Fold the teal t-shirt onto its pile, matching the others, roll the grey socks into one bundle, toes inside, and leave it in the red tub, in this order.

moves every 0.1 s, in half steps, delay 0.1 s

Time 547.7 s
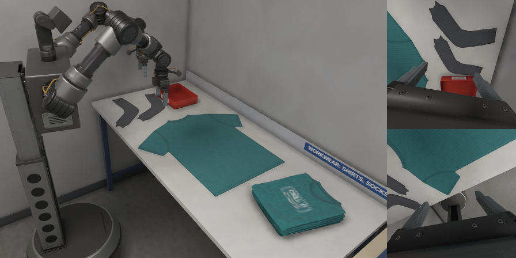C532 R471682605500600500538500407110e437581555 L432690710500600500462500593110e372606717

hold
B500500498
B500500491
B500500482
B500500473
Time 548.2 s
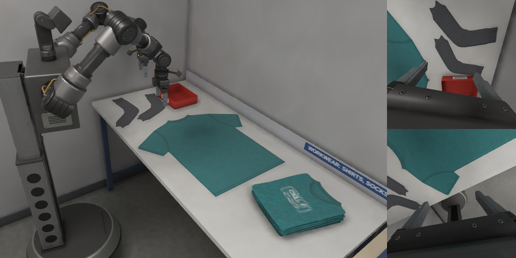C532 R471682603500600500536500407110e437581554 L434690708500600500464500593110e373606717

R501500496 L503498495 B500500465
R502500494 B500500457
B500500450
B500500443
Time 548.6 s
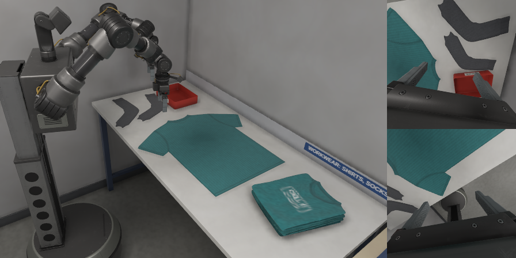C532 R473682588500600500525500403110e434581544 L448690696500600500474500597110e387606712

L501500498 B500500436
B500500431
R500500497 B500500427
B500500424
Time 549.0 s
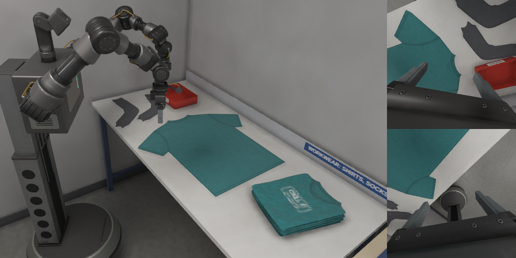C532 R473682561500600500506500400110e426581526 L470690672500600500494500600110e412606700

B500500421
L498498499 B500500419
B500500418
B500500418
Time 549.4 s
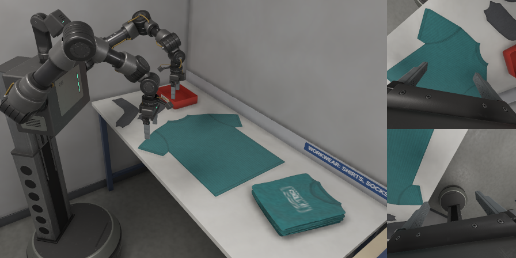C532 R465682529500600500482500402110e412581507 L489690638500600500518500598110e439606679

B500500419
B500500421
B500500423
B500500427
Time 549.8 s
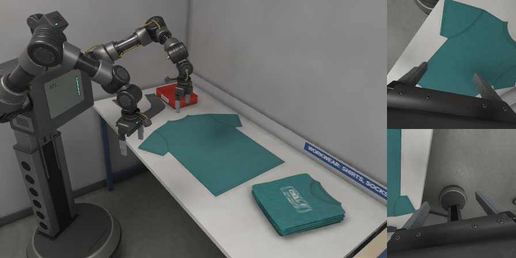C532 R449682499500600500459500409110e392581491 L499690599500600500541500591110e461606651

B500500433
L499500502 B500500438
B500500445
B500500451
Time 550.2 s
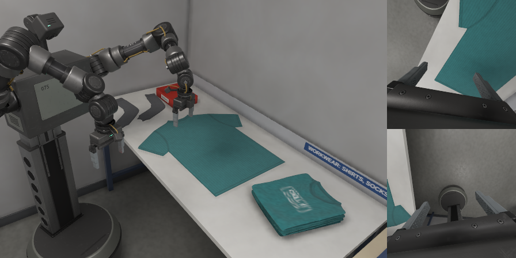C532 R431682478500600500441500419110e373581481 L500690567500600500558500581110e473606624

B500500459
L500500503 B500500468
B500500475
R502500504 B500500484
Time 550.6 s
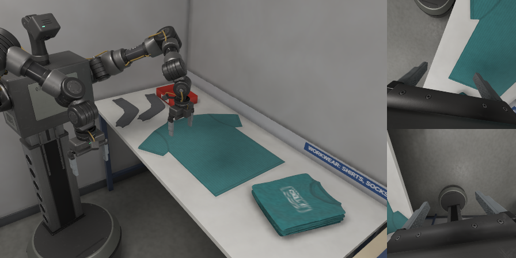C532 R419682468500600500432500426110e360581477 L497690548500600500567500574110e478606607

L501500506 B500500492
B504500499
R502498501 B512500501
B522500501
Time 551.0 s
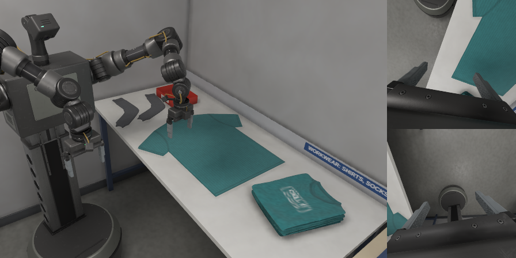C532 R418682466500600500431500428110e358581476 L497690545500600500569500572110e480606602

B531500501
B540500501
B548500500
B555500500
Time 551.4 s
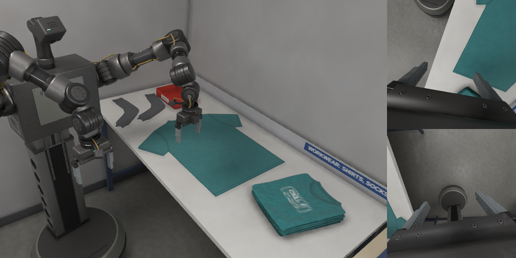C532 R429682456500600500431500428110e367581468 L508690535500600500569500572110e489606594

L501500498 B560500501
B564500501
B566500500
B568500500
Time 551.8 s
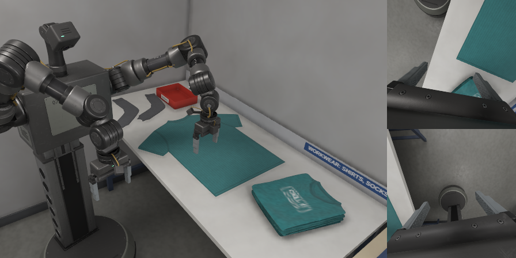C532 R448682438500600500431500428110e386581450 L528690516500600500569500573110e507606576

B565500501
B564500501
B559500500
B555500500
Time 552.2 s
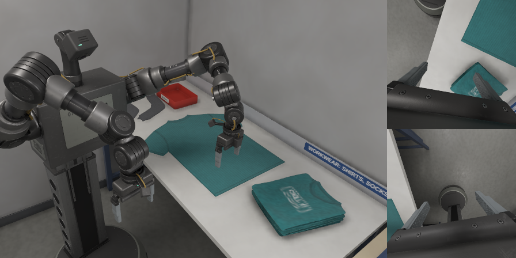C532 R469682418500600500431500428110e407581431 L548690497500600500569500573110e528606557

B548500500
B539500500
B531500500
B522500500
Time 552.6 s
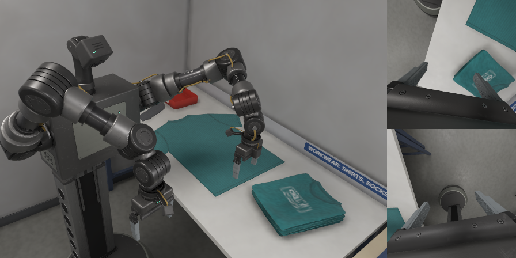C532 R484682404500600500431500428110e422581416 L563691483500600500569500573110e544606542

B511500500
hold
hold
hold
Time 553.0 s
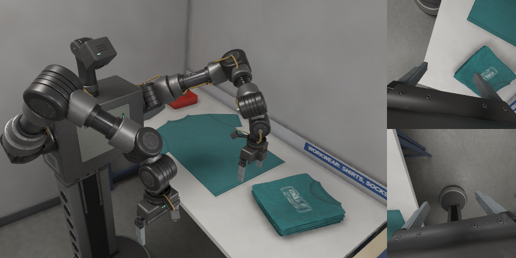C532 R487682402500600500431500428110e427581412 L566690481500600500569500573110e548606538

B500500504
B501500510
B500500518
B500500526
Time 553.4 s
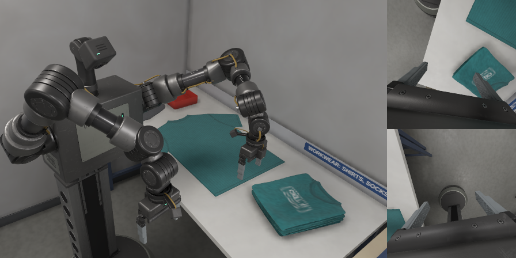C532 R489682403500600500432500426110e428581412 L566690483500600500567500574110e548606540

L498498506 B500500534
R501498506 B500500541
L500500503 B500500547
R502500501 B500500553
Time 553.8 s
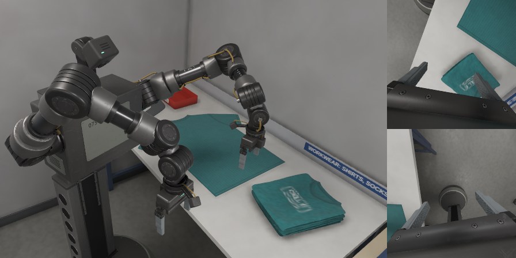C532 R500682413500600500441500419110e438581415 L568690501500600500559500581110e544606554

B500500558
L500500503 B500500564
B500500568
B500500573
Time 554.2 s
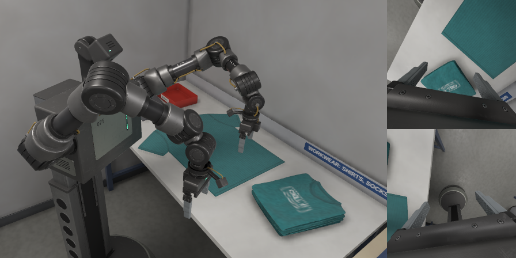C532 R516682432500600500456500410110e454581422 L568690531500600500543500590110e535606577

R500500503 B500500576
B500500580
L497498500 B500500582
B500500582
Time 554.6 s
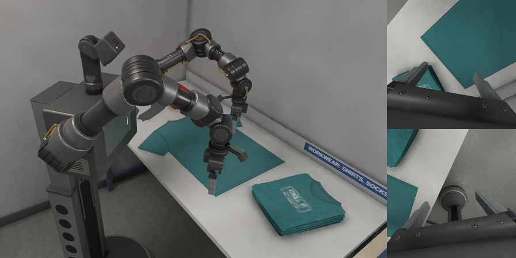C532 R532682460500600500479500402110e474581435 L559690568500600500521500598110e517606605

B500500583
B500500584
B500500583
L500500500 B500500582
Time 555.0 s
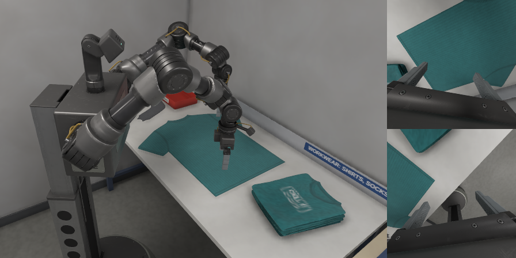C532 R541682493500600500504500400110e491581455 L540690605500600500496500600110e490606630

B500500580
B500500578
B500500575
B500500571
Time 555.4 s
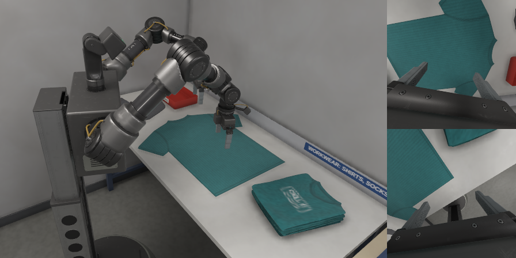C532 R542682526500600500527500404110e502581477 L514690634500600500473500596110e459606646

B500500566
B500500560
B500500556
R500500497 B500500549
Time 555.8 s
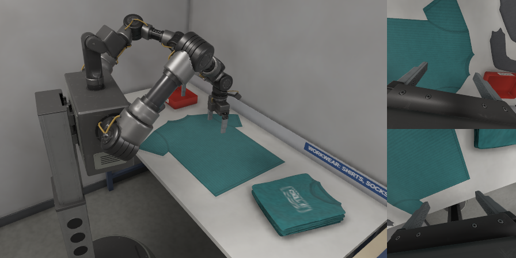C532 R536682552500600500545500411110e507581497 L488690653500600500454500589110e431606654

L502500497 B500500542
R502498497 B500500536
B500500529
R502500497 L501498498 B500500522
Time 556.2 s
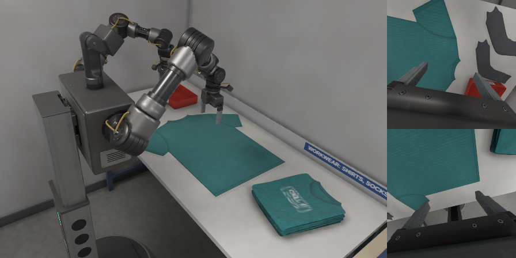C532 R531682568500600500556500417110e508581510 L470690661500600500444500583110e412606656

L501498498 B500500513
R502500497 L504498498 B500500506
R502500497
hold
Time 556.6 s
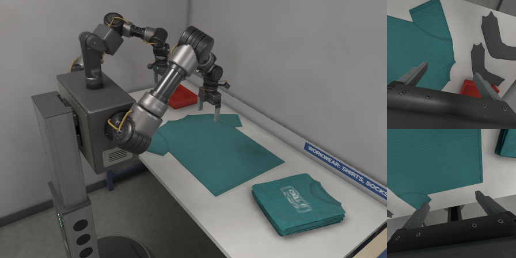C532 R529682572500600500559500419110e508581514 L465690664500600500441500581110e406606656

hold
hold
R498502499500504500500 L498502499500504500500
R501506496500508500500 L499504494500508500500
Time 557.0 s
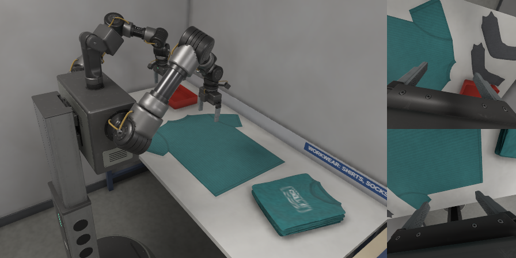C532 R529682572500600500559500419110e508581514 L466690663500600500441500581110e406606656

R504510491500516500500e517508493 L498508489500516500500
R504514488500524500496e531516487 L496510485500524500496
R503520485500532500500e539522483 L494514481500530500500
R504522483500536500494e541524483 L495516479500534500494
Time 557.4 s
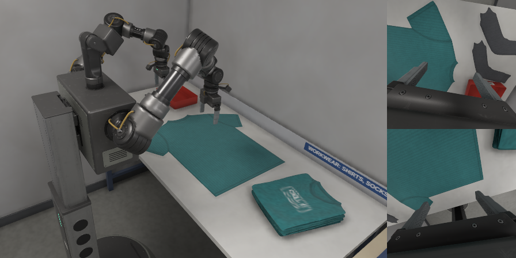C532 R529684570500600500547500412110e512582513 L465692661500600500453500588110e405606656

R504522483500536500500e541526483 L493518478500536500500
R504522483500534500497e541528483 L493518478500536500500
R503524482500536500500e540532484 L493518478500536500500
R504524481500536500500e538532485 L493518478500536500495
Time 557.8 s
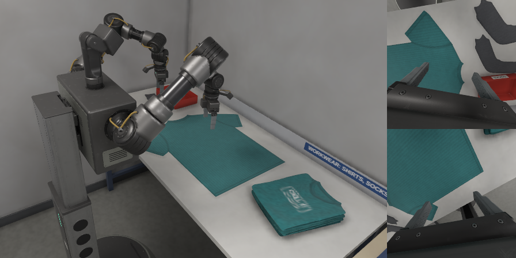C532 R530689566500600500523500403101e520588509 L464696657500600500477500597104e405607657

R505524482500534500500e532528486 L493518478500534500500
R504522483500534500496e529528486 L493518478500534500500
R503522485500534500500e527526490 L493518478500534500500e500514507
R504522483500534500500e528528488 L493520478498534499496e499524512
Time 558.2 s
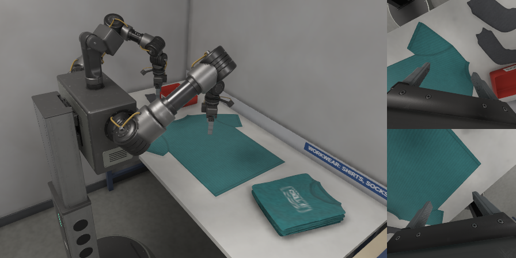C532 R531694563500600500497500400097e528594506 L462700652500600500502500600099e405607657

R504522483500532500500e525526488 L495518479498532499500e500520510
R503524482500532500496e520522489 L495520479500532500500
R504524483500532500500 L495518479500532500500
R504524483500532500500 L493518478500532500495
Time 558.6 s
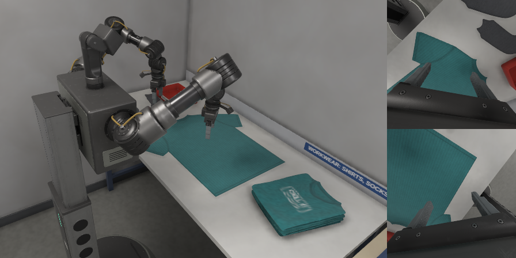C532 R532699559500600500474500404093e533599503 L461704648500600500526500597095e405611659

R504522483500532500500 L492518480500530500500
R504522483500530500495 L492520480500530500500
R503522485500528500500 L495520479500530500500
R503522485500528500500 L495520479500530500496
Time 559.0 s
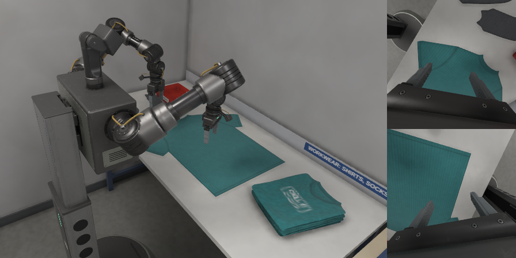C532 R533704556500600500453500412088e536603501 L460708644500600500547500588090e406613660

R504522483500528500500 L495518479500528500500
R504524483500528500496 L492520480500528500500e504524508
R503524485500526500500 L494520481500526500500e504526508
R503522485500526500500 L494520481500526500496
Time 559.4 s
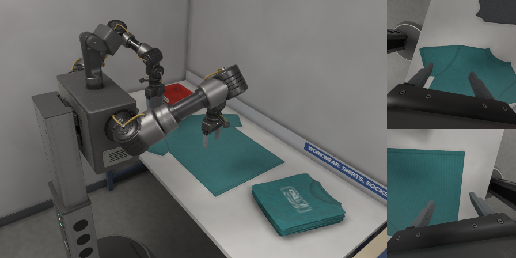C532 R534709553500600500436500423084e539607499 L459712639500600500564500577086e407616660

R504522483500526500500 L495520479500526500500
R504522483500524500496 L495518479500524500500
R506524485500522500500 L495520479500524500500
R506524485500522500497e519534487 L494520481500524500495
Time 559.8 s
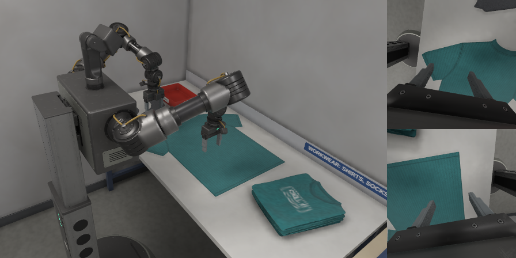C532 R535713549500600500423500436080e541611497 L457716635500600500577500564082e409619661

R505524486500524500500e520536485 L494520481500524500500
R503524485500524500500 L494520481500522500500
R504524483503524500500 L494522481500524500500
R504524483503524500496 L494520481502524501496
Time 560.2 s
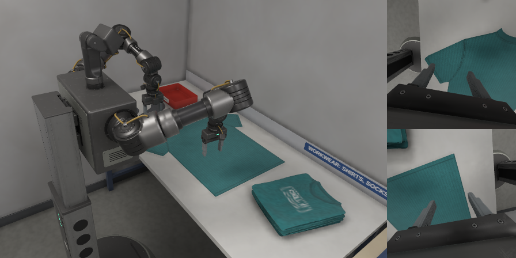C532 R536719546500600500413500450077e545617494 L456721631500600500587500550077e412621661

R505522486504524498500 L494520481503524500500
R505522486504524498500 L494520481503526500500
R503524485506526499500 L494522481503526500500
R503524485506526499496 L495522482503526500496
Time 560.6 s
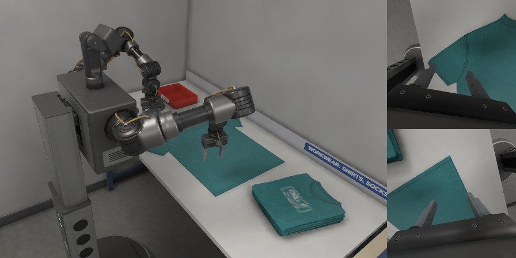C532 R537723543501600503406502466073e547621491 L455725627500600502594499533073e415624660

R503524485508526499500 L494522481503528500500
R505522486508528499500 L494520481504528498500e519508494
R504522483508528499500 L494520481504528498500e519508494
R505524486508528499496 L495520482504528498496e523512492
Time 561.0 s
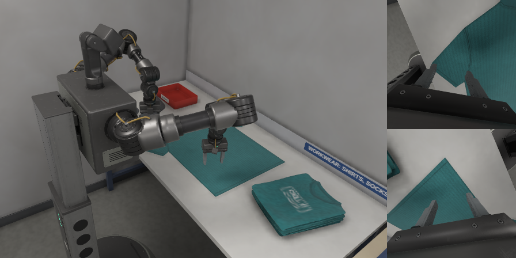C532 R537728540503600508401504486069e550626486 L454730624502600504599497514069e419627659

R505524486510530497500 L494522484506530499500
R505524486510530497500 L494522484506530499500
R503524485510530497500 L493522483506530499500
R503524485512530496495 L494522481506532499495
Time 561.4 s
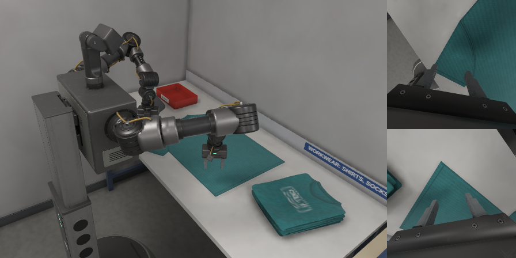C532 R538733537507599514401506508065e551631480 L453734620504600507600497492065e424630658

R505524486512532496500 L494522481507532497500
R505522486512532496500 L495522482507532497500
R505522486512532496500 L494522484507532497500
R505524486513532495496e505544472 L494522484507534497496
